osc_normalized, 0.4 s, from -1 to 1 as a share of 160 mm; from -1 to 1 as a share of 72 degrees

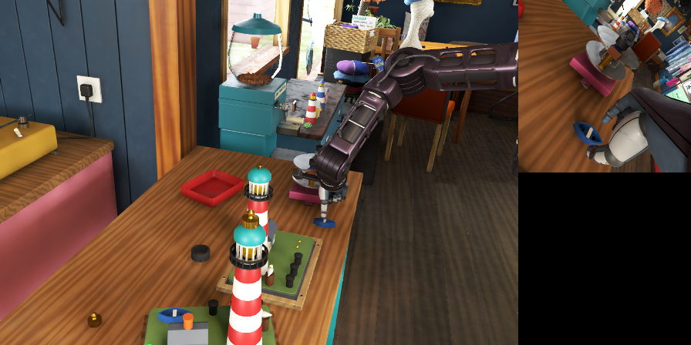R 493 -97 56, 0 0 -100, 26 -96 0, 22, tips 13 16 105, 12 64 105, 5 37 62, -9 34 55, -18 33 50. Base. Camera 129 882 652, 45 -78 -44, -85 -52 5

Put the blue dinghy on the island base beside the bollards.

[0.018, -0.064, -0.192, 0.000, 0.000, 0.000, 0.46, 0.000, 0.000, 0.000, 0.000, 0.000, 0.000, 0.000, 0.000, 0.000, 0.000, 0.000, 0.000, 0.000, 0.000, 0.000, 0.000, 0.000, 0.000]
